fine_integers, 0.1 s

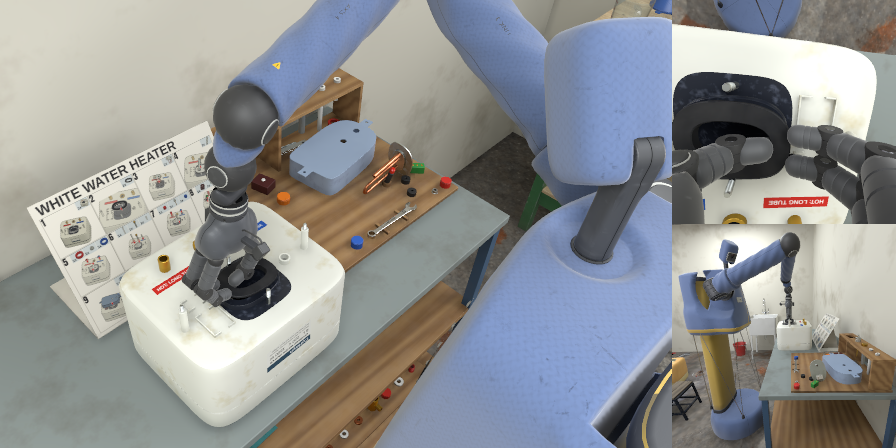R 543 142 236, -1 11 -99, -9 99 11, 12, tips 0 -22 159, 15 12 160, -15 12 160. Base. Camera -82 527 1113, 50 -52 -70, -67 -74 7
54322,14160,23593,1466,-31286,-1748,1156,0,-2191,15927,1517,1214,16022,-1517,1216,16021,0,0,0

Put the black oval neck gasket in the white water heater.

54213,14177,22896,1477,-31264,-1825,0,0,-1561,15594,1517,776,15812,-1517,778,15811,0,0,0
